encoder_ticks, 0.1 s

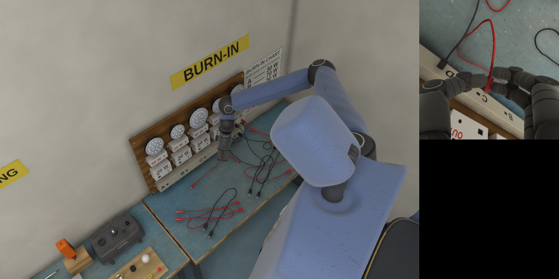R joints 71 62 -94 104 -66 -17 9, 694 -429 135, 13 2 -99, -49 87 -4, 5, tips 0 -15 157, 15 13 159, -15 13 161. Torso joints 920. Base. Camera 8 395 1424, 47 -50 -73, -78 -61 -8
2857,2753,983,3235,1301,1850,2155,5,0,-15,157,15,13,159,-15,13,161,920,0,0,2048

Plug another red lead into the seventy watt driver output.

2854,2781,1001,3225,1280,1848,2275,0,0,-4,151,15,5,155,-15,2,154,920,0,0,2048
